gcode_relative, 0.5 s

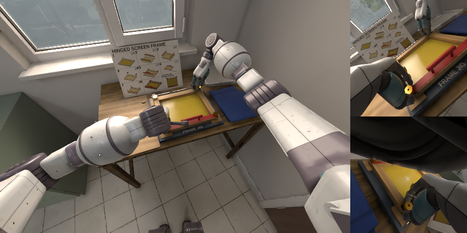R 820 -252 78, 1 0 -100, -61 80 0, 24, tips 22 36 153, 34 80 155, 9 81 154. L 538 -7 80, -1 -2 -100, -100 1 1, 25, tips 22 -35 153, 34 -81 154, 9 -80 154. Base. Head -8 54. Camera 185 -10 642, 59 -8 -80, -13 -99 0

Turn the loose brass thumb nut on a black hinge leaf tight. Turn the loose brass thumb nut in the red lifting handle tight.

T1 G91 G1 X-0.1 Y0.1 Z1.1 A0.2 B0.3 C7.3 S4.4
T1 M100 (thumb) 1.0 9.4 -2.2
T1 M100 (index) -1.6 -3.5 -1.0
T1 M100 (middle) 0.0 -3.2 -1.2
T2 G91 G1 X-0.3 Y-0.3 Z0.3 A0.1 B0.0 C6.8 S4.1
T2 M100 (thumb) 0.6 -15.3 -3.9
T2 M100 (index) -1.1 6.7 -1.8
T2 M100 (middle) 0.0 6.8 -2.9
